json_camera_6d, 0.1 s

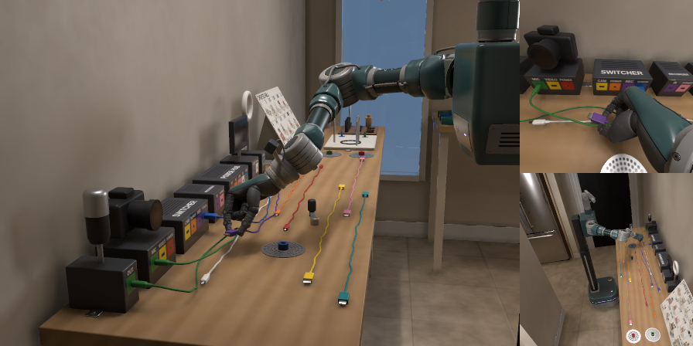R -55 122 1231, -27 93 -25, -85 -11 52, 6, tips 14 31 124, 16 60 125, 7 45 62, -10 43 56, -22 42 51. Base. Camera 454, -2 -97 -23
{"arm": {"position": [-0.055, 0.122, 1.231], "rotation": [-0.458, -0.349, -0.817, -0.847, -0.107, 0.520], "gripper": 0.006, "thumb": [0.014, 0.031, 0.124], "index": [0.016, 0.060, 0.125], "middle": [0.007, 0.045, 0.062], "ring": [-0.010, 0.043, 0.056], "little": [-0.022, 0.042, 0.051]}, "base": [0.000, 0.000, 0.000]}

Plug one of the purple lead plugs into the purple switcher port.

{"arm": {"position": [-0.053, 0.121, 1.238], "rotation": [-0.554, -0.364, -0.749, -0.765, -0.133, 0.630], "gripper": 0.000, "thumb": [0.017, 0.047, 0.119], "index": [0.018, 0.048, 0.121], "middle": [0.007, 0.045, 0.063], "ring": [-0.010, 0.043, 0.055], "little": [-0.021, 0.042, 0.051]}, "base": [0.000, 0.000, 0.000]}
